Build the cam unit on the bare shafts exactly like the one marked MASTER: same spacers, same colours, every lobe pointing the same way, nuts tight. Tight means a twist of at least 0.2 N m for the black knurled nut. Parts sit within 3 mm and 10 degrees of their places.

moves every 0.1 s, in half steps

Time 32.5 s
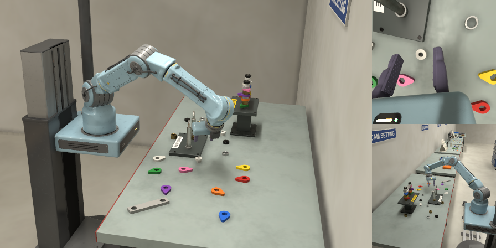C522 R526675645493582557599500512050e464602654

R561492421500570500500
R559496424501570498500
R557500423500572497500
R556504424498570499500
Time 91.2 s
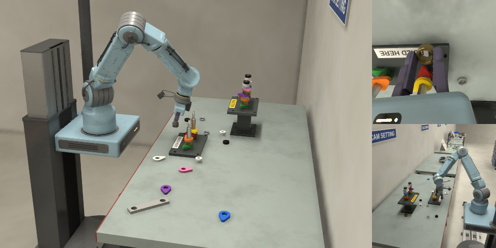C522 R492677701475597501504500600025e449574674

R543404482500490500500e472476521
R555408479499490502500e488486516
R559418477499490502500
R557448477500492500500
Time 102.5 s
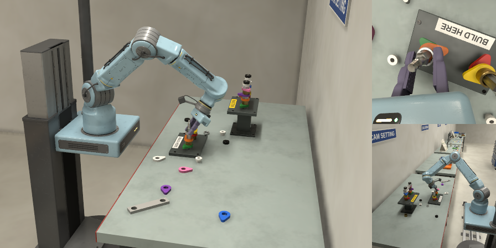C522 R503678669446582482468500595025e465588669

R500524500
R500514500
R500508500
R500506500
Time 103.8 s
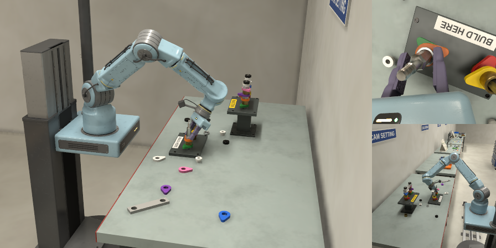C522 R504680669446582482468500595036e466590668

R522454514e500486517
R544444518e515490531
R555448506499494502500e523496532
R548462476499488502500e522504521
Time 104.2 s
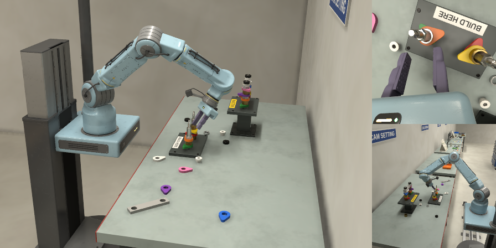C522 R512669672446582480466500594036e468588673

R538476441500482503514e515510506
R528486414499474504500e509514494
R521494397498470503500
R517498389498468503500
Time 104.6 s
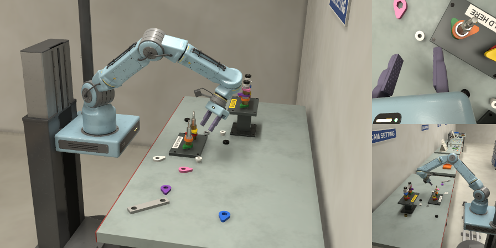C522 R519666655448580471450499587050e471590673

R513502388498468503500
R511504387495466504500e496520472
R510506388495466504500e494522468
R510508388496466502500e492522467
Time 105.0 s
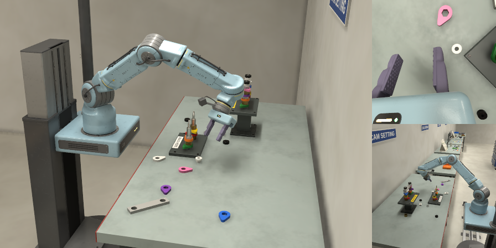C522 R521666630455578457430499572050e470595667

R509510390496466502500e489522464
R509510387496464502500e488526462
R510512386496464502500e487528461
R507514389496464502500e484532458
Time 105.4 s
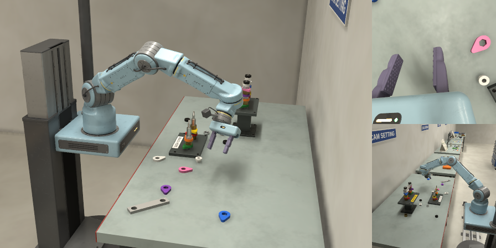C522 R523668606466576445414499552050e468600660

R506514388494464501500
R506516388494464501500
R507518389496466499500
R507522389496466499500
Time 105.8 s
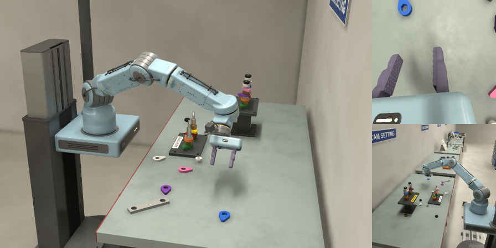C522 R525672582480574435404499528050e465609651

R509524390496466499500e484562454
R506528390496468499500e489574454
R506534398496470499500e496580462
R508538409496474499500e501588471
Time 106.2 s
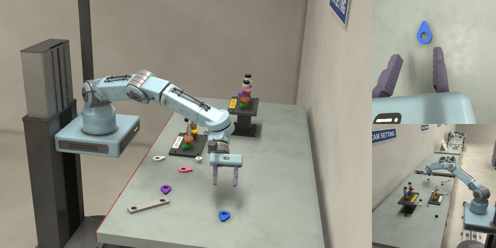C522 R526678559496572431400499505050e464624642

R505536432497480498500e504576481
R502534457498486499500
R503522482498492499500
hold
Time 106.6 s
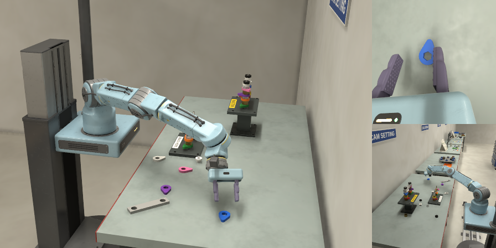C522 R526684549503571429400499494050e465637639

hold
R500502500
hold
hold
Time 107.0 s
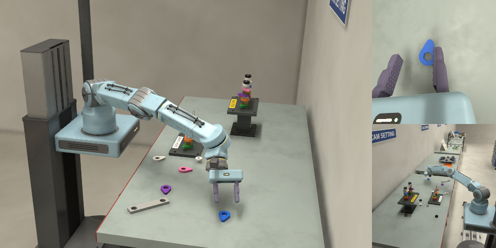C522 R526685549504571429400499494050e465637639

R499518502500502500500
R497538500500504500500
R500546500
R500538500
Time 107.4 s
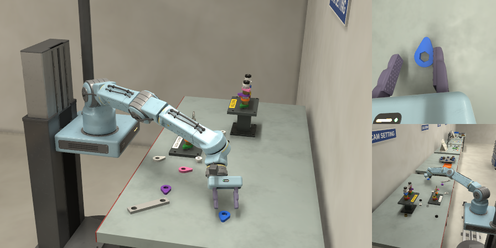C522 R526691549503571429400499496050e466640639

R502528501
R503518500
R503510500
R503506500501500498477
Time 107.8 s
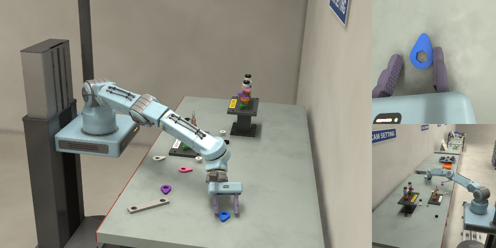C522 R527696549503571429400499496050e466644639

R503504500
R503502500500500500500
R502500501
hold
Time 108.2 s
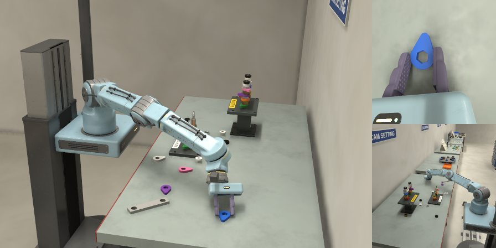C522 R527696549503571429400500496035e467645640

hold
hold
R500500500500500500490
hold
hold
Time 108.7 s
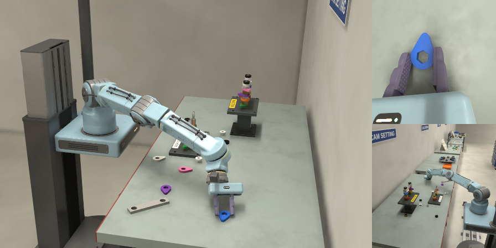C522 R527696549503571429400500496035e467645640

R500472500
R498444506500504500500
R487434528500516500500
R475442554500530500500
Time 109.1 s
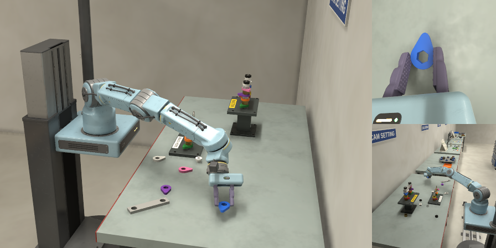C522 R526687551499571429400500501035e466636640

R463450577500540500500e485402517
R455454591500548500500
R454460600502552501500
R457466602502552501500
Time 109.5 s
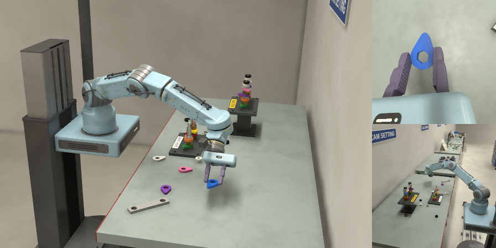C522 R517677570477571433406500533035e464615646

R460468605502554501500
R463470604502556501500e514458538
R468472608502558501500e514464538
R473472611500558500500e516468536
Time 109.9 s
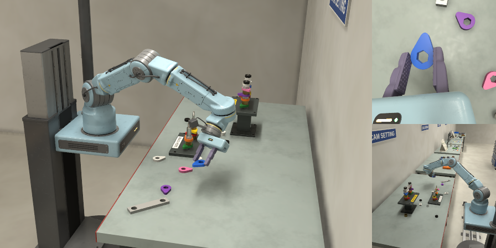C522 R509670592452571448427500568035e466604654

R478474611500558500500
R480476612502558501500
R484478610502558501500
R490476612503560500500
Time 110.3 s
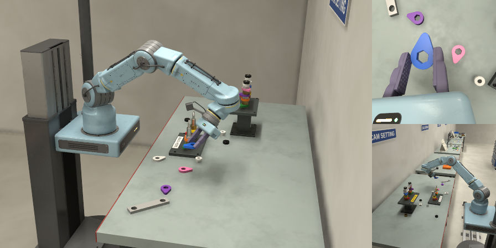C522 R505664616435570472461501592035e469598662

R494478612503560500500e505484521
R499480613502560501500e499486514
R501482613502560501500
R507484612501558498500
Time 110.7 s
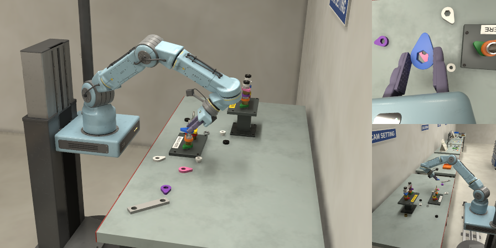C522 R504659640429570503505501600035e469594666

R510484612501556498500
R513486611502556501500
R517488609502554501500e483484503
R522490608503554500500
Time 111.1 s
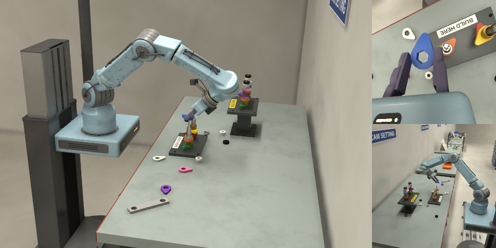C522 R506656664436571531545501590035e465589668

R523492607501552498500
R525498605501550498500
R524506599501546498500
R523514584501538498500
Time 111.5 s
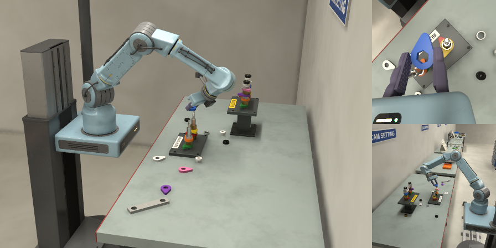C522 R511656686452571552574501568035e463583673

R518518556501526498500
R510518527501516498500
R506512509
hold
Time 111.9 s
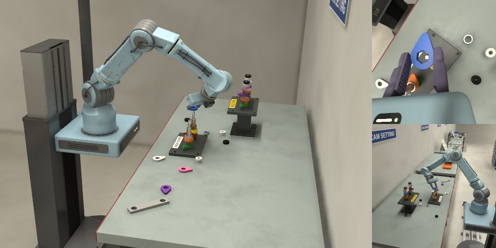C522 R513659694460571558582500557035e463582675

hold
hold
R500516500500502500500
R501532498
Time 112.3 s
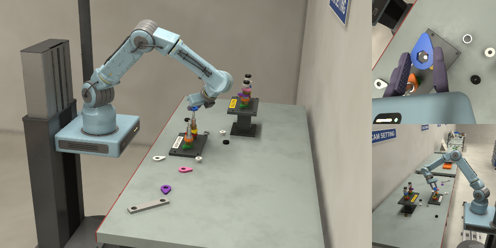C522 R513660694460571558583500556035e464583675

R501540498
R502538501e511520486
R502528501
R500516500
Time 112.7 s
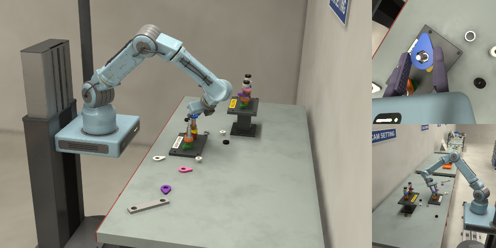C522 R513668694460571559583500556035e466586672

R500510500
R500508500
R501508498
R500508500
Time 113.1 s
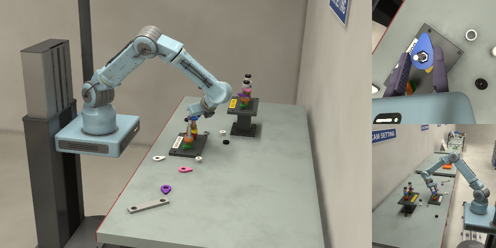C522 R513670694460571559583500556035e467587672

R500510500
R500510500
R500512500
R500516500
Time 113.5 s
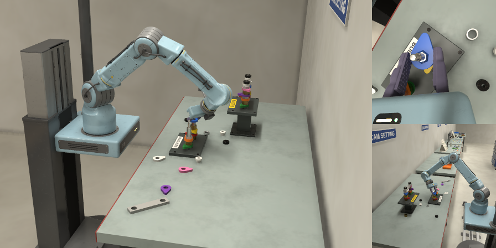C522 R513673694460571559583500556035e467588672

R500516500
R500516500
R500512500
R500506500
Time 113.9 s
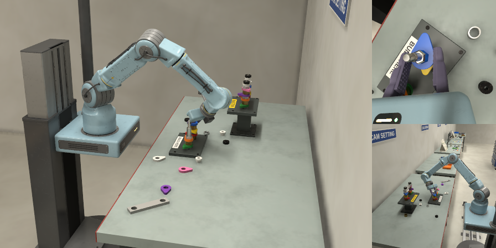C522 R513676694460571559583500556035e469590671

R500502500
hold
hold
R500500500
hold
hold
R500500500500500500510
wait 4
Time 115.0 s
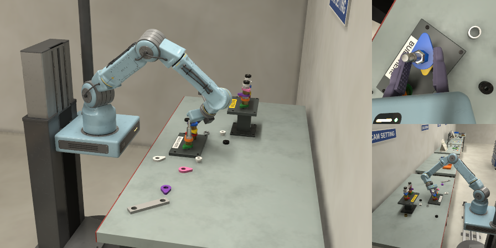C522 R513676694460571558583500556035e469590671

hold
hold
hold
R504490498
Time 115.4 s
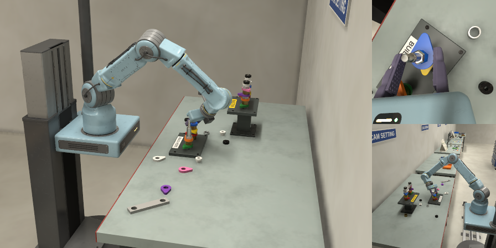C522 R513676694460571559583500556045e469590671

R508470496
R519454481
R528446461
R531446441500488500505
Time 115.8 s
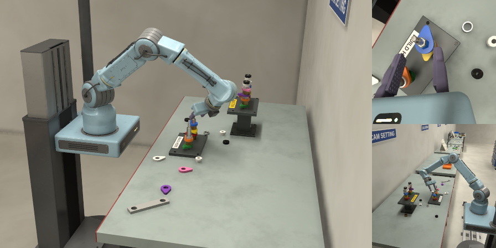C522 R518666688460571558582500557045e468589671

R521452428498464499500
R508464419497446498500
R492478410497438498500
R478490405498436499500
